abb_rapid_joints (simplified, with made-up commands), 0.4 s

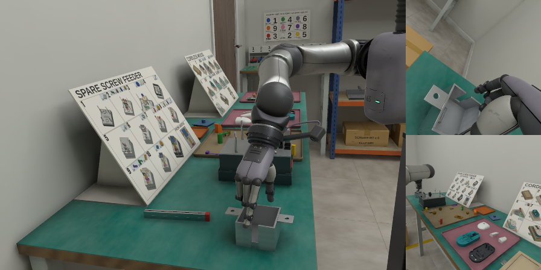R joints 95 -13 78 62 -99 -48 32, 493 287 59, 0 0 -100, 64 77 0, 60, tips 13 -11 103, 13 88 104, 5 37 63, -8 34 56. Torso joints 688. Base. Camera 614 802 369, -6 -95 -30, -99 8 -6
MoveAbsJ [94.5,-13.2,78.4,62.4,-99.1,-47.9,32.5], v10, fine, tool0;
g_MoveTo 60.2;
Set_thumb [12.7,-10.7,103.1];
Set_index [12.8,87.5,104.3];
Set_middle [4.8,36.6,62.5];
Set_ring [-8.3,33.5,55.6];
Set_torso [688.3];
Set_base [0.0,0.0,0.0];

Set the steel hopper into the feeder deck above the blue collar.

MoveAbsJ [93.3,-13.5,77.4,61.6,-99.4,-46.7,32.1], v30, fine, tool0;
g_MoveTo 59.9;
Set_thumb [12.7,-10.5,103.5];
Set_index [12.6,89.3,104.4];
Set_middle [4.7,36.6,62.4];
Set_ring [-8.3,33.5,55.7];
